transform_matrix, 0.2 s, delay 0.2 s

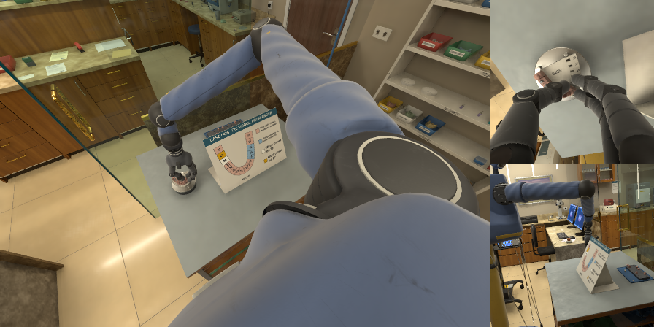R 681 -216 960, -2 4 -100, -54 -84 -2, 3, tips 0 -15 176, 15 7 177, -15 14 178. Base. Head -45 52. Camera 111 -61 1732, 43 -43 -79, -71 -71 0
matrix: 0.838 -0.545 -0.020 0.681 -0.544 -0.838 0.042 -0.216 -0.040 -0.024 -0.999 0.960; gripper: 0.003; thumb: 0.000 -0.015 0.176; index: 0.015 0.007 0.177; middle: -0.015 0.014 0.178
base: 0.000 0.000 0.000
head: -0.787 0.906

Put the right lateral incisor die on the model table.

matrix: 0.839 -0.544 0.000 0.681 -0.544 -0.839 0.000 -0.215 0.000 0.000 -1.000 0.957; gripper: 0.000; thumb: 0.000 -0.012 0.175; middle: -0.015 0.010 0.177
